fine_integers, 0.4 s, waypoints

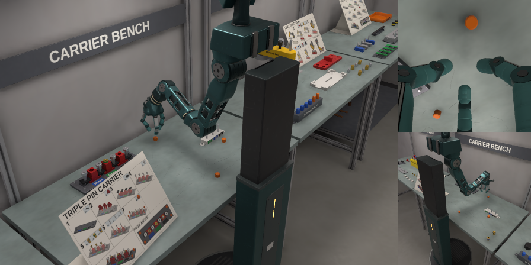R 529 9 96, 0 1 -100, -86 -51 -1, 38, tips 0 -27 152, 23 14 153, -24 14 152. Base. Camera -882 1165 1174, 59 -62 -52, -73 -69 -1
52871,935,9576,-27200,15462,91,3758,0,-2693,15232,2348,1355,15254,-2357,1361,15244,0,0,0

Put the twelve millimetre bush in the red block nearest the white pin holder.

48490,-13056,9498,-24289,19830,49,3759,0,-2624,15206,2345,1339,15259,-2394,1324,15239,-10,2,-1
